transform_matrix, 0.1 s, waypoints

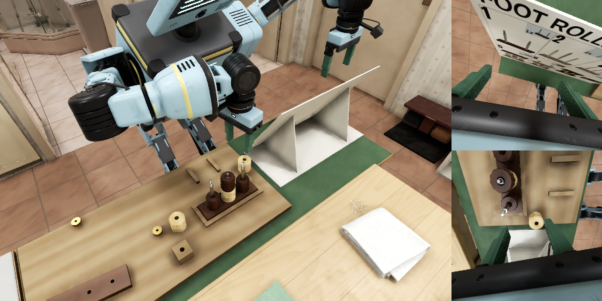R 491 -87 185, 0 0 -100, -99 -12 0, 58. L 483 343 252, 0 0 -100, 0 -100 0, 110. Base. Camera 900 -457 702, -56 44 -71, 64 77 -2
right matrix: 0.116 -0.993 -0.003 0.491 -0.993 -0.116 -0.004 -0.087 0.003 0.003 -1.000 0.185; gripper: 0.058
left matrix: 1.000 -0.001 0.000 0.483 -0.001 -1.000 0.000 0.343 0.000 0.000 -1.000 0.252; gripper: 0.110
base: 0.000 0.000 0.000

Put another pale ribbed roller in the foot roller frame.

right matrix: 0.126 -0.992 -0.003 0.473 -0.992 -0.126 0.001 -0.056 -0.001 0.003 -1.000 0.153
left matrix: 1.000 0.000 0.000 0.483 0.000 -1.000 -0.001 0.343 0.000 0.001 -1.000 0.252
